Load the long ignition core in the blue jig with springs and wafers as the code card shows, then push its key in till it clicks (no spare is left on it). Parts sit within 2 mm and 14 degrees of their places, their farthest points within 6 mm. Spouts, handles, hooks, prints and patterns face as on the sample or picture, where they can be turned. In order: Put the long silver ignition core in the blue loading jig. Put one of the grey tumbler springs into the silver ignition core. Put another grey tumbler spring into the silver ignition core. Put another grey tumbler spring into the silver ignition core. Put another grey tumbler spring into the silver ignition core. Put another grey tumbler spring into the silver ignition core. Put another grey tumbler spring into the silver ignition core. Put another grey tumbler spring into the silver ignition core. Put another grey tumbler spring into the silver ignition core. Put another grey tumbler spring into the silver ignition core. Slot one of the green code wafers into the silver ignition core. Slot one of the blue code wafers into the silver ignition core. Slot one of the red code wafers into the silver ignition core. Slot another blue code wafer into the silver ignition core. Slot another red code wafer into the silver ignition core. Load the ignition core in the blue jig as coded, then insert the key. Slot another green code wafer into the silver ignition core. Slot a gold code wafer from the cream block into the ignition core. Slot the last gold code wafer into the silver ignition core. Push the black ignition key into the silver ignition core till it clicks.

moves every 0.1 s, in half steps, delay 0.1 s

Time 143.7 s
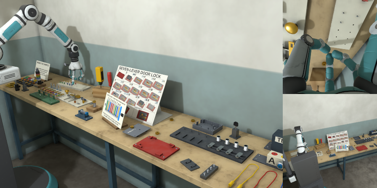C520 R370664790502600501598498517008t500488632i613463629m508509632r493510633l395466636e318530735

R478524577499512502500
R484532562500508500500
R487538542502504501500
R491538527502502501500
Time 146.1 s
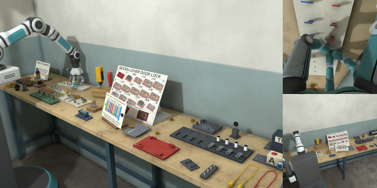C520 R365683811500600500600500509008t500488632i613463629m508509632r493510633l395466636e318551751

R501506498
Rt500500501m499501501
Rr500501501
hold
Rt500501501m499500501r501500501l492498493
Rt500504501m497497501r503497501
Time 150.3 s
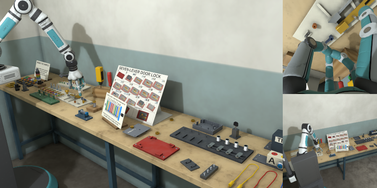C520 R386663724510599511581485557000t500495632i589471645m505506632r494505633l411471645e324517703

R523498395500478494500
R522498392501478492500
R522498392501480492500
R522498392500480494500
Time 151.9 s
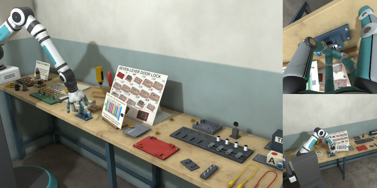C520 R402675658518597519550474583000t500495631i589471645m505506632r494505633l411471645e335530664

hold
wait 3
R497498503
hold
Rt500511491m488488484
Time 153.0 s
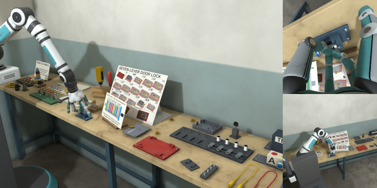C520 R402675658518597519550474583000t500495632i589471645m505506632r494505633l411471645e335530664

R499506502
R499506502
R499504502
R499502502
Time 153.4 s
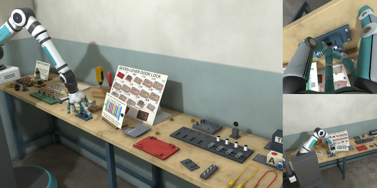C520 R402676659518597519550474583000t500495632i589471645m505506632r494505633l411471645e336531664

hold
R499500502
Rt500511492m488487483
hold
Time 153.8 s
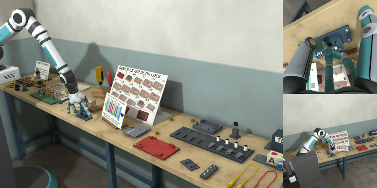C520 R402677659518597519550474583000t500495632i589471645m505506632r494505633l411471645e336532664

hold
hold
R497498501t500508494m491490488r508492492
Rt500503498m497496496r503497497
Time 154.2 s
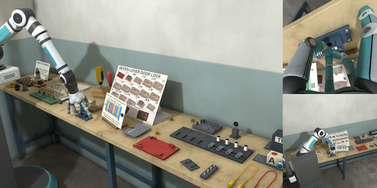C520 R402677659518597519550474583000t500495632i589471645m505506632r494505633l411471645e336532664

Rt500499500m500501500r500501500
Rt500498500i504499498m500501500l496499498
Rt500494500i513496492m502504500r499504500l488496493
Ri513495492m501503500l487496492
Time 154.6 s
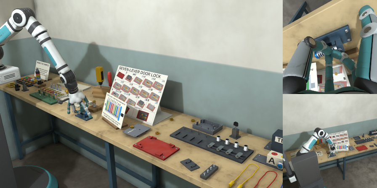C520 R402676659518597519550474583001t500493632i591471645m507506633r493506633l409470644e336532664

Ri513495492m500503500r500503500l487496492
Ri510496492r500502500l490497493
Ri509497493l492497494
R499490497i504499496l494498495
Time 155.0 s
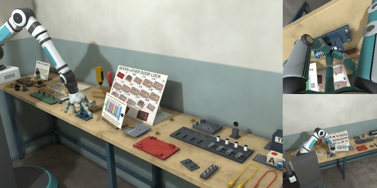C520 R402676659518597519550474583008t500488632i607465634m507510633r492509633l393466634e336532664

R500480496t500500501i506498494l495498496
R506474490i504499497
R514474486
R519476484
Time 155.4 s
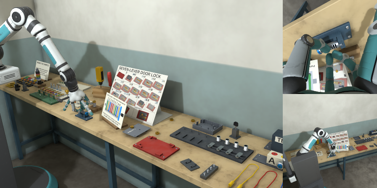C520 R403673657518597519550474583008t500488633i612463630m507510633r492509633l388463630e335530664

R519480486
R513486490i501500499
R509490493
R506494496
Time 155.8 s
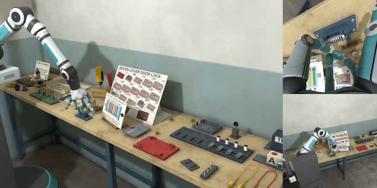C520 R407669654518597519550474583008t500488633i611464631m507510633r492509633l387463629e334530663

Ri502499498
hold
hold
R494488509
R491476518
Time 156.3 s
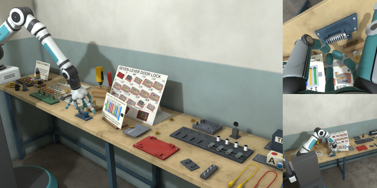C520 R408669654518597519550474583008t500488633i613463629m507510633r492509633l387463629e335530663

R483476536498494499500
R475482557496488499500
R469486578494482500500
R464488591492476499500
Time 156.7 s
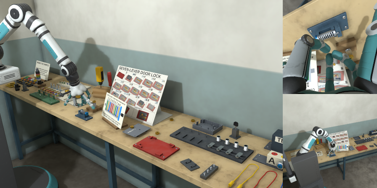C520 R404665661518597518547475585008t500488633i613463629m507510633r492509633l387463629e332525667

R461494598492472499500
R460496600492470499500
R459498602492468499500
R457498601492466499500
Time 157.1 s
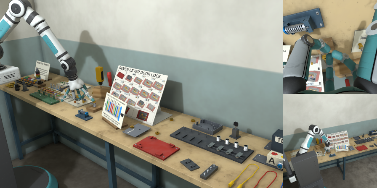C520 R397663682515598515528481594008t500488633i613463629m507510633r492509633l387463629e328519679

R459498598492464499500
R461498597494464500500
R462498595494464500500
R462498590492464499500
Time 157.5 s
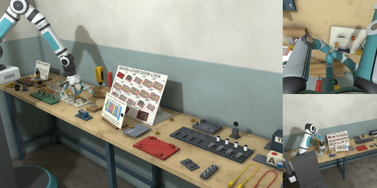C520 R388663703512598513503487599008t500488633i613463629m507510633r492509633l387463629e325516691

R464498589494464500500
R464498589493464501500
R466498590493464501500
R468498591493464501500
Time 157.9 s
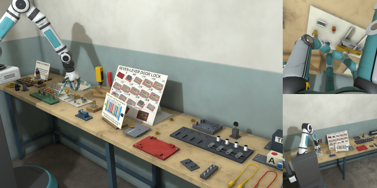C520 R380663723509599509476493597008t500488633i613463629m507510633r492509633l387463629e322515702

R472498592495464502500
R477498594496464500500
R481498596496464500500
R482498598495466502500
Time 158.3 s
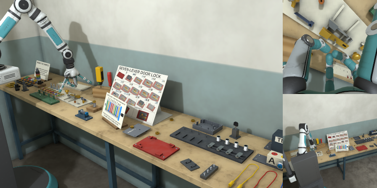C520 R374663744507600506450498587008t500488633i613463629m507510633r492509633l387463629e319517713

R484498604495466502500
R484498605497464503500
R484500605497466503500
R486502604497468503500
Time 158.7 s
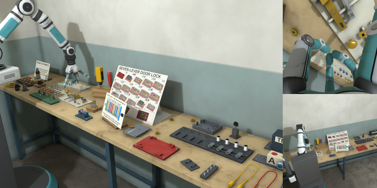C520 R371663766504600503429500571008t500488633i613463629m507510633r492509633l387463629e318522725

R485508602497470503500
R486512595499474504500
R489520582499480502500
R491526565499484502500
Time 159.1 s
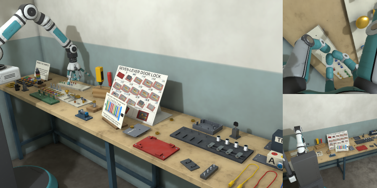C520 R368665788501600500415501553008t500488633i613463629m507510633r492509633l387463629e317530737

R494532547500490500500
R496534531
R498530516
R498522506502500501500
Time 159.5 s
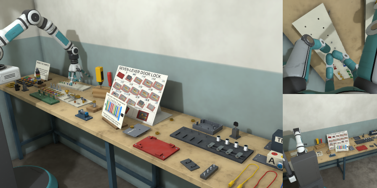C520 R366672800500600499411501546008t500488633i613463629m507510633r492509633l387463629e318539744

R500512500l499500499
Rl498500498
hold
hold
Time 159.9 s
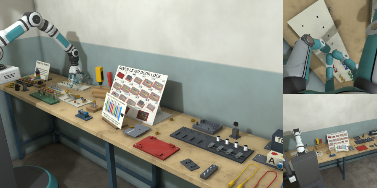C520 R366676801500600500411500546008t500488633i613463629m507510633r492509633l388464630e318542745

Rl498499498
hold
R501496498
R503496497l497499497
hold
R501498498
hold
R499500497l496498496
R497508497
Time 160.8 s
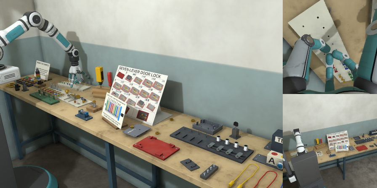C520 R366675801500600500411500546008t500488633i613463629m507510633r492509633l388464630e318542745

R493518495l497498496
R494528493
R492534493l499499499
R496528494l501500501
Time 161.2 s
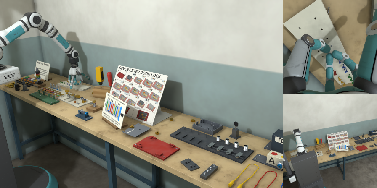C520 R365679800500600500411500546008t500488633i613463629m507510633r492509633l386463627e319543746

R497518497l502501502
R499508497
Rl501501501
hold
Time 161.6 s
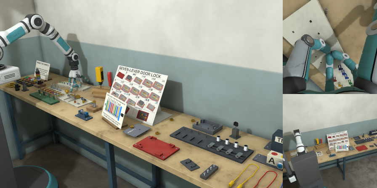C520 R365684800500600500411500546008t500488632i613463629m507510632r492509632l387463628e320546747

Rt500499500r501501500
Rt500501500m499499500r502499500
Rt500505500m497496500r503497500
hold
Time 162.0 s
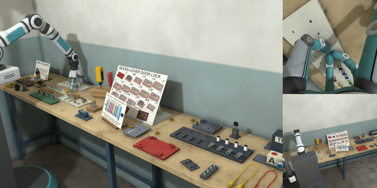C520 R365684800500600500411500546007t500488632i613463629m507509632r493509632l387463629e320546747

Rt500504500r503497500
Rt500504501m496496502r505496502
Rt500500499m499500500r502501500
R500504496t500505495i498501502m496496495r504497495l502500502
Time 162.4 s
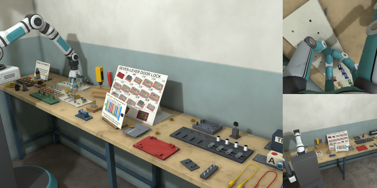C520 R365683800500600500411500546000t500493633i613463629m506506633r494505633l387463629e320546747

Rt500510489i495502504m493493490r507494490l504501503
Rt500513488i493502506m491490489r509491489l506502505
R500498496i494502505l506502505
R499494497i494502505m491491491l506502505
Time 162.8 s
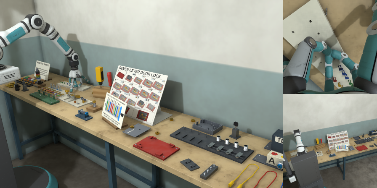C520 R365684800500600500411500546000t500494631i608465633m506506632r493504632l391464632e320546747

R499494497i494502505l506502505
Ri494502504r510491489l506502504
Ri494502504l506502504
Rl506502504
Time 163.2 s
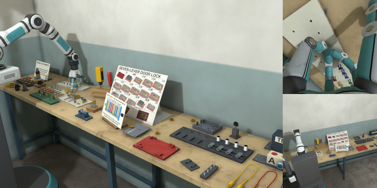C520 R365683800500600500411500546000t500495631i602467639m506506632r493504632l398467638e319546747

Ri495502503l507502504
R499492497l507502504
R500482496i496501502l506502503
R501468492t500512490i497501502r510491488l505502503
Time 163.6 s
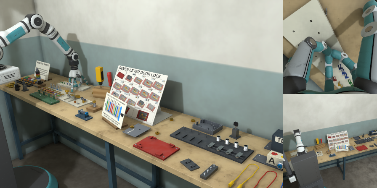C520 R365683800500600500411500546000t500495631i595469642m506506632r493504632l406469642e319545747

R501458486
R504444467500502500500
R506436448500508500500
R510440422503516499500
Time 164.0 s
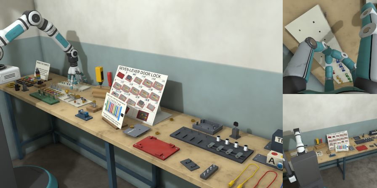C520 R365674796500600500412500547000t500495632i593470644m506506632r493505632l410471645e318538743

R513454402503524497500t500511489i501500499m491491491r511490487
R515470392503528497500
R514482389503530497500
R515492387503534497500i498500501
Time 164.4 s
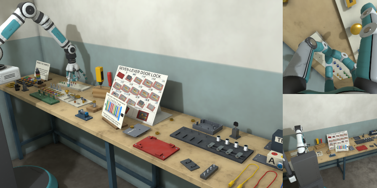C520 R368664777502600503420500560000t500495632i593470644m506506632r493505632l411471645e317525730

R515496387505534498500
R514498389505534498500
R515498392505536498500
R516500396505536498500
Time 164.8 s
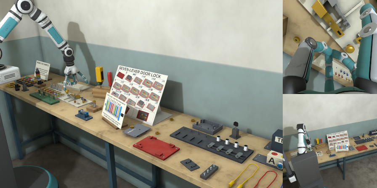C520 R371663753505600506438499579000t500495632i591470645m506506632r493505632l411471645e318518718

R517500399505536498500
R517498399507536499500m492492492r512490486
R519498400507536499500
R520500400506536500500
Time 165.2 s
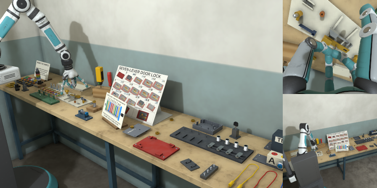C520 R375663731508599509462495592000t500495632i591470645m506506633r494505632l411471645e320514706

R522500401506536500500
R526498403507536499500
R529498402507536499500
R532498399508534501500
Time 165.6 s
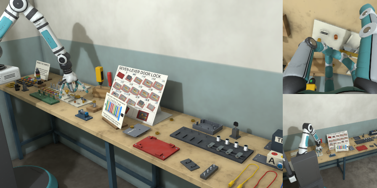C520 R380663710511599512488489599000t500495632i591470645m506506633r494505632l411471645e322514694

R535498397508534501500
R537500396508534501500t500511490r512490485
R537500396508534501500
R540500395508532501500
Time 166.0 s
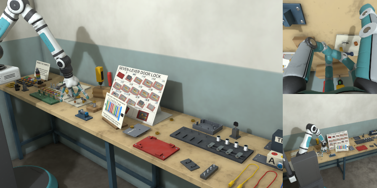C520 R388663688514598516514482597000t500495632i591470645m506506633r494505632l411471645e325516682

R539504397506530500500
R535510406506526500500
R530518419506520500500
R521532448502512501500
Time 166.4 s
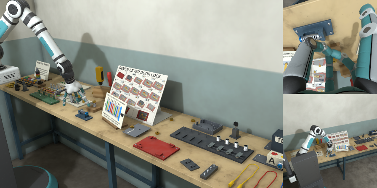C520 R397665666517597518535477591000t500495631i591470645m506506633r495505632l411471645e329521670

R512544477500508500500r511488484
R507540494
R504528501
R500514504
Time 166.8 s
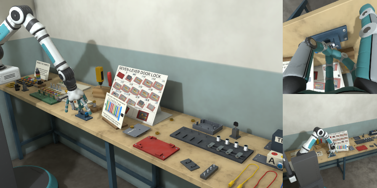C520 R401673658518597519542475588000t500495631i591470645m506506633r495505632l411471645e334529664

hold
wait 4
R497498501
hold
R497498501
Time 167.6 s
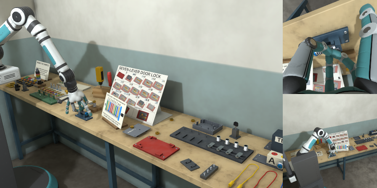C520 R401675659518597518541476588000t500495631i591470645m506506633r495505632l411471645e335530664

hold
R497498501t500510491m491493492r511487483
hold
R497502501
R499504502
R499506502
R499504502
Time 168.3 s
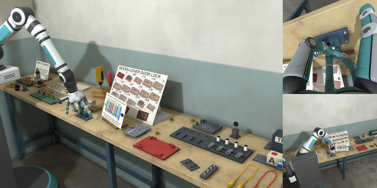C520 R401675659518597518541476588000t500495632i591470645m506506633r494505632l411471645e335530665

R499506502
R501508503
hold
hold
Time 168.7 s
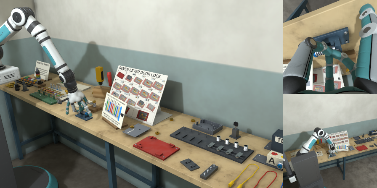C520 R401676659518597518541475588000t500495631i591470645m506506633r495505632l411471645e335531664

R499502502
R497496501
R498494499m492493493r511487482
R496492499
